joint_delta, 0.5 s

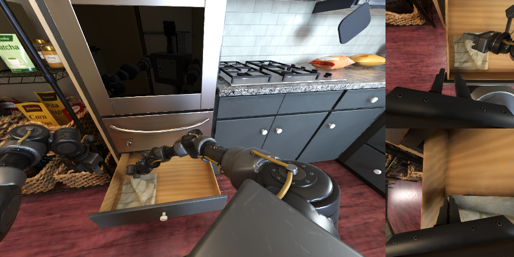R joints 66 19 -103 61 -15 -18 -33, 727 -121 416, 63 32 -71, -25 -79 -57, 3. L joints 83 -14 -30 11 -80 -62 50, 676 9 617, 13 -4 -99, -77 -64 -7, 25. Torso joints 407. Camera 113 -61 1118, 58 -56 -59, -70 -72 0

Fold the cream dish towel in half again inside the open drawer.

R453410495323545580472527 L500500500500499500501500
